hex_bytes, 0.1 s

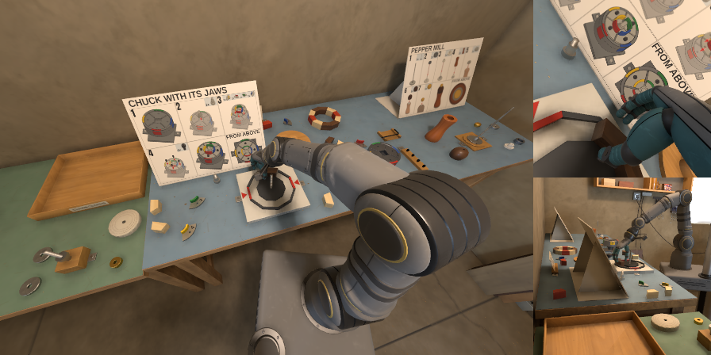R -25 524 411, 0 100 -1, -56 0 83, 45, tips 12 10 105, 18 68 105, 3 68 106. Base. Camera 1430, 0 81 59, 100 0 0

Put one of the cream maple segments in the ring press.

93A7F27DB801803876700800800800800800800800800800800800800
